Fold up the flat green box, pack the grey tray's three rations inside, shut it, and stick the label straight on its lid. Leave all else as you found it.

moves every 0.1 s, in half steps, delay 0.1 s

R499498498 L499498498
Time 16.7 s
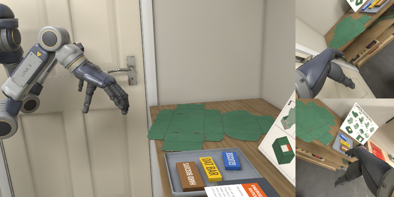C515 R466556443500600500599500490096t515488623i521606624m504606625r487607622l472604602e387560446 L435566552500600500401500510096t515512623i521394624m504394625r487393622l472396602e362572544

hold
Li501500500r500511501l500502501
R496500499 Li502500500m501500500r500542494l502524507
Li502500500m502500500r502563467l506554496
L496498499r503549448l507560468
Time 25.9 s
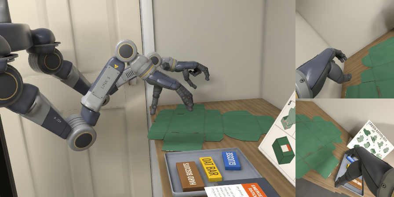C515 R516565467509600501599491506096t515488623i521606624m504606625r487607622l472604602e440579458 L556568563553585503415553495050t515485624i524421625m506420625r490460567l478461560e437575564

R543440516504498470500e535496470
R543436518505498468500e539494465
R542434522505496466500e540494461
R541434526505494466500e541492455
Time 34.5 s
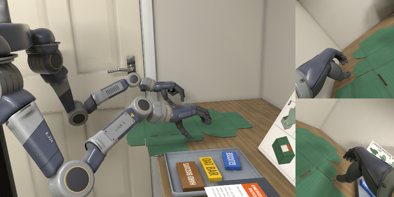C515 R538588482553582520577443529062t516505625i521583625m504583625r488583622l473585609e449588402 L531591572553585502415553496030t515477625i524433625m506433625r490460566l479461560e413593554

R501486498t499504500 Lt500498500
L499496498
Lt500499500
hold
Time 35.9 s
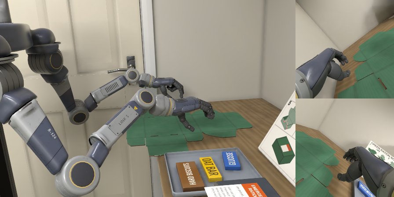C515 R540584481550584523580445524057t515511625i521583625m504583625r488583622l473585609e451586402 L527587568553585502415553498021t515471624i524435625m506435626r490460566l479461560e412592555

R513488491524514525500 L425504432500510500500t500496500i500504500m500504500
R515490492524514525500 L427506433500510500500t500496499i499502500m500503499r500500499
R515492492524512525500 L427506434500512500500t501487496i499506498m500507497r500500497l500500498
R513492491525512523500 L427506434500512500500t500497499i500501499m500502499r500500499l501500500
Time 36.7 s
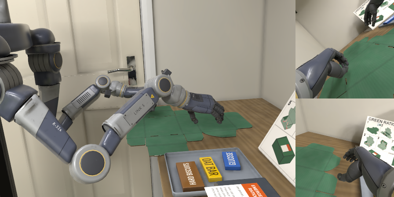C515 R546580479523585547597479491057t515511625i521583625m504583625r488583622l473585609e459580407 L496590539553585494416553511000t516456621i523445623m506446623r490460563l479461557e395602515

R513492491524514525500 L454534471499506502500t499509503i501496502l500500502
R512494493524512525500 L469538485500504500500l500500501
R512492493523512523500 L483534495499502496500
R512492493523514523500 L492526500498500493500e503486466
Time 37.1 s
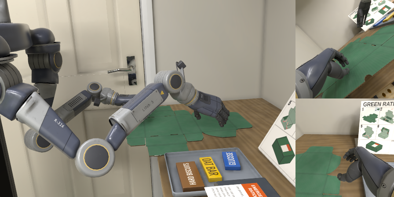C515 R549579478512579560598501479057t515511625i521583625m504583625r488583622l473585609e462577408 L488597533554584492417554514010t515466624i524440625m506441625r490460566l479461560e392597493

R512494493522514525500 L494520500498500493500
R512492493522514525500 L496518501498500491500
R512494493522514525500 L498516501499500489500t500503501
R512494493524514525500
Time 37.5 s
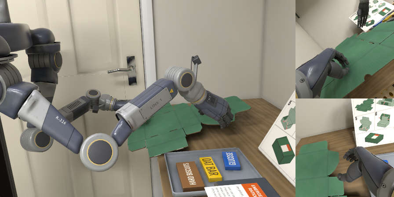C515 R552577477504568573592526470057t515511625i521583625m504583625r488583622l473585609e465573411 L487601533560579490422561513008t515464624i524440626m506441625r490460566l479461560e392594486

R510494492524514525500 Lt500504501
R510492492523514523500
R510494492523512523500 Lt500504501
R510494494524512525500
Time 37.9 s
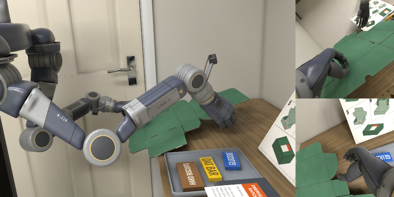C515 R554575476501556583583546468057t515511625i521583625m504583625r488583622l473585609e467571412 L487602533560579490422561513009t515465624i524440626m506441625r490460566l479461560e392594485

R512494495524514525500
R510494494522514525500 Lt500504501
R510494492523514523500
R510494492523514523500
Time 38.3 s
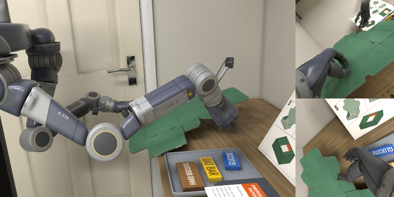C515 R557574475501540592568567470057t515511625i521583625m504583625r488583622l473585609e469568414 L487602533560579490422561513010t515466624i524440626m506441625r490460566l479461560e392594485

R510496494524514525500
R510494494524514525500
R510494494522512525500
R507494496522512525500
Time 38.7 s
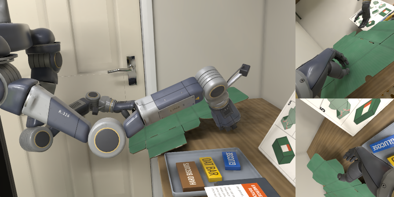C515 R560572474505522598549585479057t515511625i521583625m504583625r488583622l473585609e471565415 L487602533560579490422561513010t515466624i524440626m506441625r490460566l479461560e392594485

R507496498523514523500
R506504502519512520500
R504514509514508516500
R500528523508504508500
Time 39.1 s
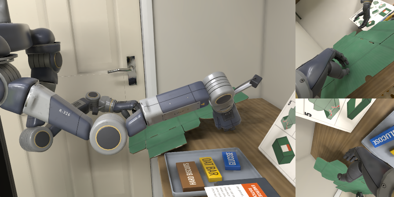C515 R562572474510509599534593488057t515511625i521583625m504583625r488583622l473585609e471564416 L487602533560579490422561513011t515466624i524440626m506441625r490460566l479461560e392594485

R496536530503502503500
R494526521
hold
hold
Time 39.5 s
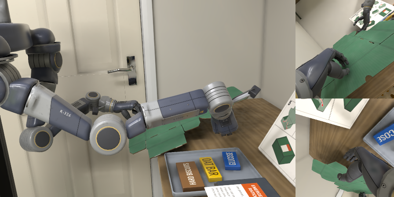C515 R562578479512507599531594490057t515511625i521583625m504583625r488583622l473585609e470565419 L487602534560579490422561513011t515466624i524440626m506441625r490460566l479461560e392594485

hold
hold
hold
R498498501
hold
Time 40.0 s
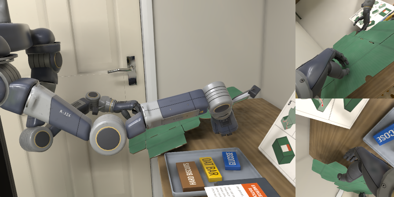C515 R562578479512507599531594489057t515511625i521583625m504583625r488583622l473585609e470565419 L487602533560579490422561513011t515466624i524440626m506441625r490460566l479461560e392594485

R498496501
hold
hold
Lt499502501
R498502514
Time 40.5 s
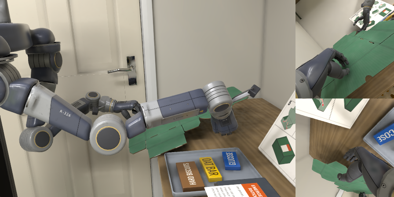C515 R562578479512507599532594489057t515511625i521583625m504583625r488583622l473585609e470565419 L487602533560579490422561513011t515466625i524440626m506441625r490460566l479461560e392594485

R499506541
R500510562
R499508572 Lt500502500
R497516565505502504500
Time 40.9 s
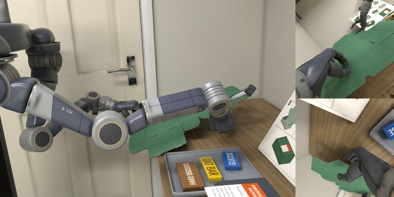C515 R562580489511507599532594490057t515511625i521583625m504583625r488583622l473585609e471564423 L487602533560579490422561513011t515466625i524440626m506441625r490460566l479461560e392594485

R497532549515502506500
R497532526517502507500 L498498499501500498500t499502500
R497514510 L499494498
R498502501502500501500 L499488498499500496500
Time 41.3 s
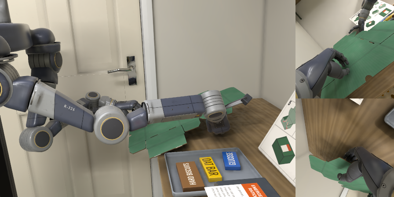C515 R562585498512499599527596498057t515511625i521583625m504583625r488583622l473585609e471562429 L487601534561579490422562513011t515467625i524440626m506441625r490460566l479461560e392594485

L496480499498500493500
L508476500498500491500
L533472501497500487500t500499500
L557474503497500487500
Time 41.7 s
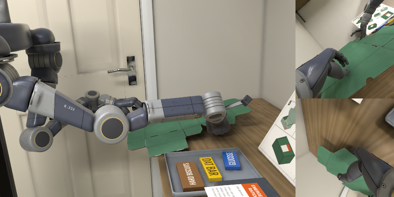C515 R562585498512499599527596498057t515511625i521583625m504583625r488583622l473585609e471562429 L489597533565575490426566512012t515468625i524440626m506441625r490460566l479461560e392594486

L576482504499500489500t500498500
Ri500499500 L568494502498498491500
L541508501500498494500e507512535
L518516501e506504510
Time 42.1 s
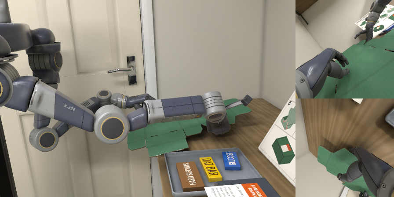C515 R562585498512499599527596498057t515511625i521583625m504583625r488583622l473585609e471562429 L504594534570570489430571511010t515466625i524440626m506441625r490460566l479461560e393599499

L504520499
R496494501499500498500 L499522498
R494492507496500493500 L499526498
R490486514492500485500e493516496 L501532498t501506501
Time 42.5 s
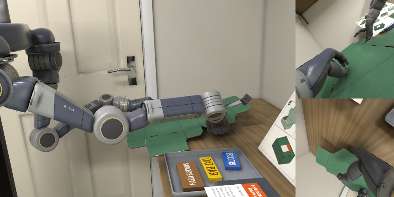C515 R561584499512500599530595496057t515511625i521583625m504583625r488583622l473585609e470563429 L505599535571569489431572511003t514458622i524440626m506441625r490460566l479461560e394599499

R486480521489500478500e487526494 L502534499t501510502
R481474518490500475500 L502532499t501515504
R476472512495498474500 Lt500520506
R476470506499498473500i500498500 L505522495499502502500t500526508
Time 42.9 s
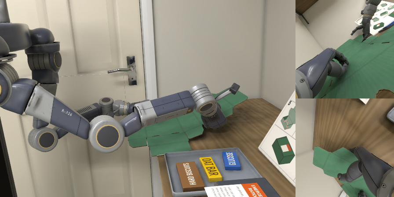C515 R557579502512504599547588490058t515511625i521583625m504583625r488584622l473585609e466571427 L505601535572569489432572511000t516449618i524440626m506441625r490460566l479461560e394599498

R474470503502498471500r500499500 Lt500530509
R479474502502498478500 Lt500533509
R489486501501500490500l500499500 Lt500537509
Rm500498499 Lt501539508
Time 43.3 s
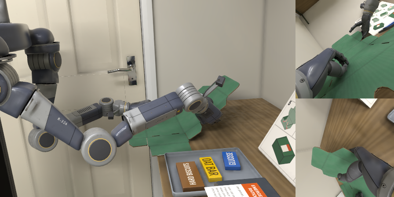C515 R553575502512502599560580491057t515511625i521582625m504583625r488584622l472586609e461576425 L505601535572569489432573510000t515451619i524440626m506441625r490460566l479461560e394599498

Rm500499500 Lt501542507
Lt501544506
R499494504501498498500i500501500 Lt502545506
R490482508499494487500r500498500l501498501 Lt502547506
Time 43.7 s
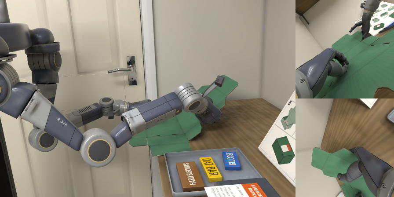C515 R553575502512502599560580491057t515511625i521582625m504583625r488584622l472586609e461577425 L505600535572568489432573510000t515453620i524440626m506441625r490460566l479461560e394599499

R477470510497490474500
R465468507496492468500 Lt503546505
R455468504496494468500
R451470503496494468500l501498500 Lt504546504
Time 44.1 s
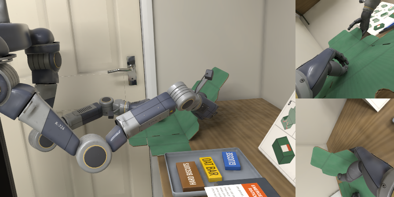C515 R547569502507502600575566494057t515511625i521582625m504582625r487583622l472585609e458580424 L505600535572568489433573511000t515455622i524440626m506441625r490460566l479461560e394599499

R448476500497494466500r500499499
R446482500497494466500 Lt505545504
R444486501494496467500
R444490499494496467500r500499500l501499500 Lt505545504
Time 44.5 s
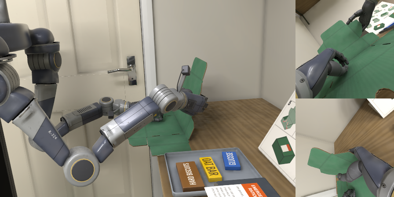C515 R535564502503503600589545496057t515511625i521582625m504582626r487583621l472585609e449588421 L505600535572568489433573510000t516455622i524440626m506441625r490460566l479461560e394599499

R444494499494496467500
R442498499494496467500r500500501 Lt505545504
R442504499494498467500l501499500
R442508499494498467500 Lt505545504
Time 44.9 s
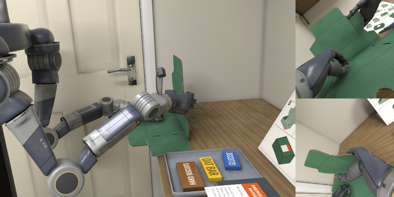C515 R523564501501506600598520497057t515511625i521582625m504582626r487583622l472585609e439595418 L505600535572568489432573510000t516454621i524440626m506441625r490460566l479461560e394599499

R442514501494498467500
R444518499494498467500 Lt505546505
R446522502494498467500 Lt505547505
R448526500494500467500l501499501
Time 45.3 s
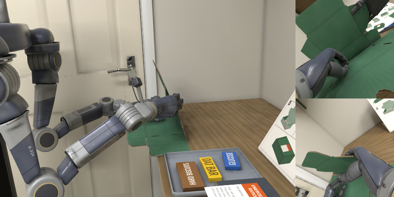C515 R509567501502510599600491499057t515511625i521582625m504582626r487583622l473585609e422601415 L505600535572568489432573510000t517455620i524440626m506441625r490460566l479461560e394599499

R450532501494500467500
R452536501494500467500
R456538501494502469500
R475524501495502480500l500501500
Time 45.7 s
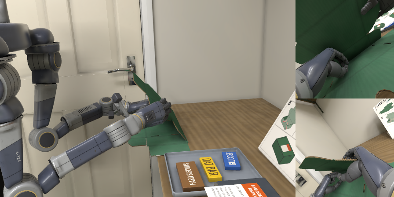C515 R500574500505512599595470499057t515511625i521582625m504582626r487583622l473585610e411602413 L505600535572568489433573510000t517455620i524440626m506441625r490460566l479461560e394599499

R491510502
Rl500500499
hold
R506498502501500502500l499500500
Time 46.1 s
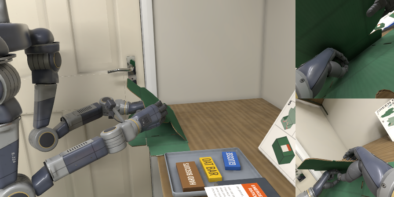C515 R497576500506513599593464499057t515511625i521582625m504582626r487583622l473585609e406602412 L505600535572568489433573510000t517455620i524440626m506441625r490460566l479461560e394599499

R520484501502500515500l499500500
R537470502505498528500 Lt504546505
R547466502506498533500r500501500
R551470502507500535500
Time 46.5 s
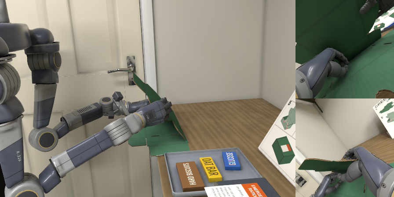C515 R503571501504512599597477499057t515511625i521582625m504582626r487583622l473585609e412602413 L505600535572568489433573510000t517455620i524440626m506441625r490460566l479461560e394599499

R553474502507502535500
R553476502507502535500 Lt503546505
R555480503507502535500
R555484503506502533500l500499501e564478507
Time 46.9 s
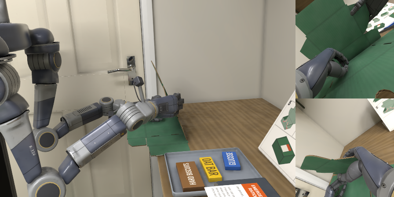C515 R514565501502508600600503498057t515511625i521582625m504582626r487583622l473585609e426600415 L505600535572568489433573510000t517455620i524440626m506441625r490460566l479461560e394599499

R555490503506502533500
R557494503505502535500 Lt502546505
R557498505505504535500
R557504503506504533500l499500500 L502528494
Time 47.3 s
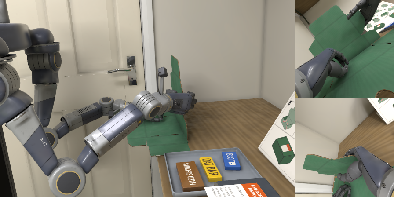C515 R527563502501505600596528498057t515511625i521582625m504582626r487583622l473585610e440594417 L505600535572568489433573510000t517455620i524440626m506441625r490460566l479461560e394599499

R560512500506504533500 Lt502546505
R561516496504504532500l500500499
R558518485502504530500 Lt501546505
R552520469502504523500
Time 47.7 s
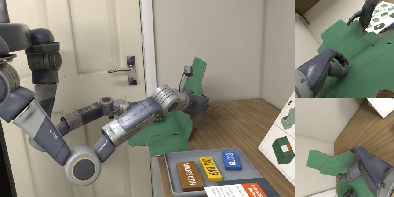C515 R540566502503502600586551496057t515511625i521582625m504582626r487583622l472584609e451587420 L505600535572568489432573510000t517455620i524440626m506441625r490460566l479461560e394599499

R537514442501504513500l500501500
R520506418500502506500
R511502408
R507500413 Lt501546505
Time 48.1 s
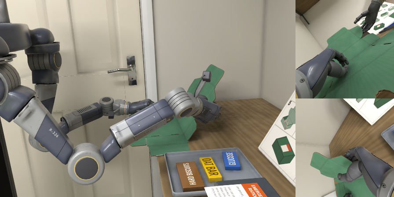C515 R547568487505502600580559495057t515511625i521582625m504582626r487583622l472585609e454584418 L505600535572568489432573510000t516455620i524440626m506441625r490460566l479461560e394599499

R504500447 Lt501546505
hold
Lt501546505
hold
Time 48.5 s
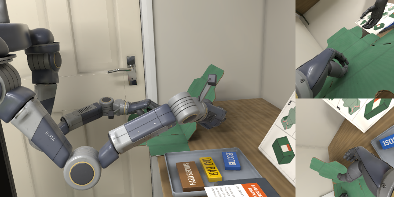C515 R548568478505502600581559495057t515511625i521582625m504582626r487583622l472585609e454585413 L505600535572568489432573510000t516455620i524440626m506441625r490460566l479461560e394599499

hold
R500500500
Ri500501500m500501500
Rt500495500i501507501m500504500r500493498l500498500
Rt500487501i502515501m501512501r501473488l502483499
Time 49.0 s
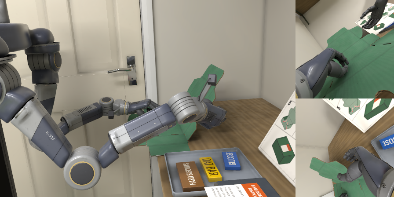C515 R548568478505502600581559495057t515511625i521583625m504583625r487583622l472585609e454585413 L505600535572568489433573511000t516455620i524440626m506441625r490460566l479461560e394599499

Rt500481499i502516500m502518500r502462468l506460485
Rt500483498i502514498m502518499r502468456l506458463
Ri501508498m501512499r502486461l504476456
Rl501495469
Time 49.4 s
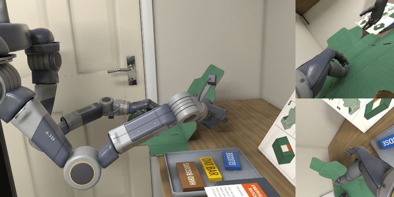C515 R548568478505502600581559495096t515490624i524603625m506603626r490541581l479539581e454585413 L505600535572568489433573511000t516455620i524440626m506441625r490460566l479461560e394599499

Rl500500490
Ri500501500r500500498l500500498
Rr500500498l500500498
Rl501500498
R499502502t500502501i500498501m500498500l500501498
R496504501491498495500t500510502i500490501m500490500
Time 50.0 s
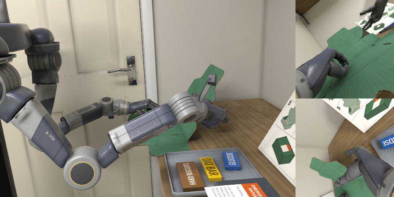C515 R548568478505502600581559495096t515488623i524605625m506606625r490540566l479538560e454585413 L505600535572568489433573511000t516455620i524440626m506441625r490460566l479461560e394599499

R488506499476494489500t500511501i500488501m500488500
R484506498468490487500t500513501i500489500m500488500e509492482
R482508499468490489500t500510500i500490500m500488500
R484506500468490489500t500501500i500501500m500499500 Lt500546505
